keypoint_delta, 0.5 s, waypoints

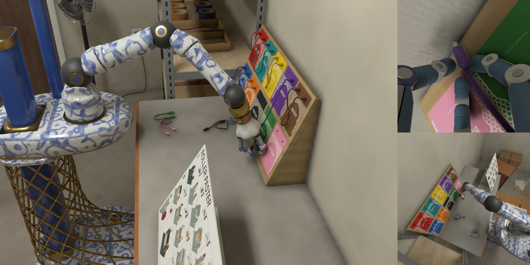R 212 908 1182, 38 93 0, 91 -37 16, 19, tips 0 -19 146, 17 5 146, -14 5 146. Base. Camera 963, 0 57 82, 100 1 0

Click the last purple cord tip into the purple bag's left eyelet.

R502502501485507498513496503t500500500i508512504m496512503 B500500500
